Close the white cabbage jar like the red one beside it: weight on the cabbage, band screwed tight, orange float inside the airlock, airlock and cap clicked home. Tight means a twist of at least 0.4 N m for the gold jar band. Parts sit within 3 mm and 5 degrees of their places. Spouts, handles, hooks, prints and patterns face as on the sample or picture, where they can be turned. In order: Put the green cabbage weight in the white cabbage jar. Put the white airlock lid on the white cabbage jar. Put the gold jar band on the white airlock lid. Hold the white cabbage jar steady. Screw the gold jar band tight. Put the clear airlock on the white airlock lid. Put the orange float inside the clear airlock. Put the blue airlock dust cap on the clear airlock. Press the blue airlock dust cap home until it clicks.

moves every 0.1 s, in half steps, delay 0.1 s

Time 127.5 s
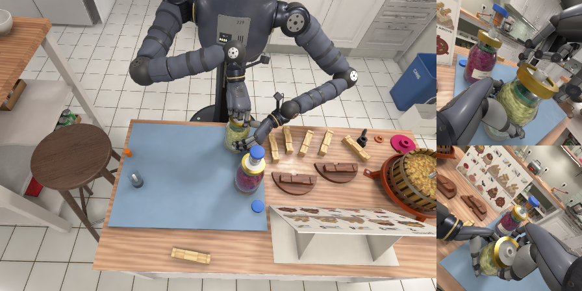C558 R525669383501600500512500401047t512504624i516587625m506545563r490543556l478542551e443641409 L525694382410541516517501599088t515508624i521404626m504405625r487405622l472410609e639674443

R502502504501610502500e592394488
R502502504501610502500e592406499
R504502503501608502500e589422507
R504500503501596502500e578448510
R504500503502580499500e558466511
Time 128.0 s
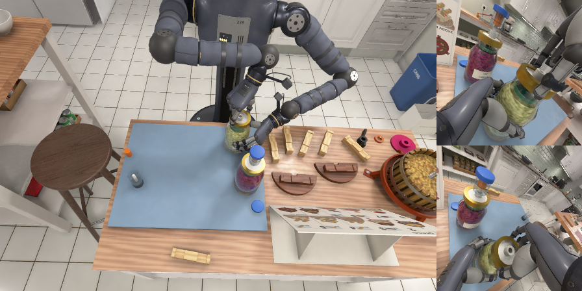C558 R524669383500600499422500438047t515505625i516588625m506545563r490543556l478542551e465615406 L525694382410541515517501599088t515508624i521404626m504405625r487405622l472410609e639674443

R503500501502550499500
Re517492503
R504500503500504500500
R504500503
Lt498462502i500521501r501507500
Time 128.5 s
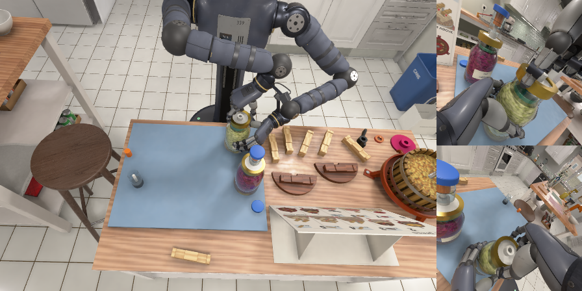C558 R524669383500600499404500473047t515504625i516588625m506545563r490543556l478542551e473610408 L525694382410541515517500599088t515508624i521404626m504405625r487405622l472410609e640674443

R503500501502500499500t503525498i501473497
R504500503502502499500t501510500i500489500
Rt500499500i500501500
R505500502500504500500t499498500i500502500
R503500501500502500500t499497500i500502500
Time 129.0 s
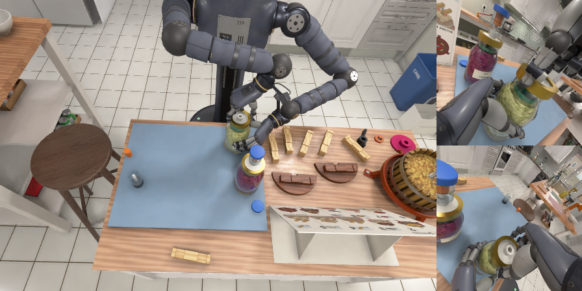C558 R524669383500600499404500474048t516504625i516590625m506545563r490543556l478542551e473610408 L525694382410541515517500599088t515508624i521404626m504405625r488405621l472410609e640674443

R498500501500476500500t500496500i500502500e487488501
R496500500500442500500t500494500i500506500m500499504r500500503l501498502
R496500500500414500500i500507500m500500506r500499504l500499503
R499500498500398500500i499504500m500500506r500498507l501498506
R502500499500392500500m500500506
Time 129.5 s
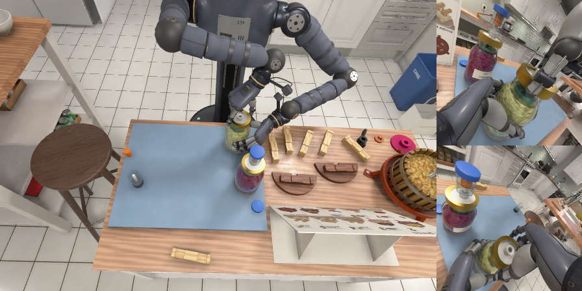C558 R524669383500600499420500440058t515497625i516598625m506544567r490542558l478541553e467607408 L525694382410541515517500599088t515508624i521404626m504405625r488405621l472410609e639674443

R502498499500392500500i500498501m500499505r500500504l500499502e410510506
R502498499500392500500r500500502l500500502
R502500499500392500500i500499500m500500502r500500502
R503502501500392500500l501499502 Lt498463503i499522501r500508501
R503502501500394500500r500500502l500500502e421524524
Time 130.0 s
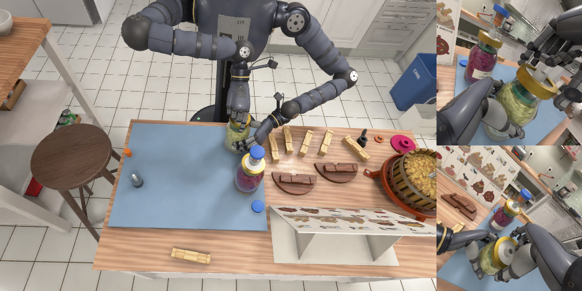C558 R525669383500600500509500400059t515496625i516597626m506543573r490541564l478540558e442609411 L525694382410541515517500599088t515508624i521404626m504405625r488405621l472410609e639674443

R502500499500402500500
R502500499502412499500l500500501
R502500499502418499500
R501500497500420500500r500499500
R502500499500420500500
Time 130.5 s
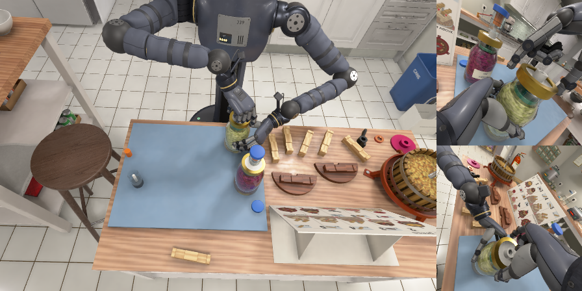C558 R525669383499600500583500445059t515496625i515597625m506544574r490541566l478539560e427616415 L525694382410541515517500599089t515509624i521404626m504405625r487405622l472410609e639674443

R502502499500416500500e518588483
R500502500500406500500e542594476
R498504501502402499500 Le503496496
R501500502500410500500
R501500502500430500500e553500482 Lt499463503r501507500
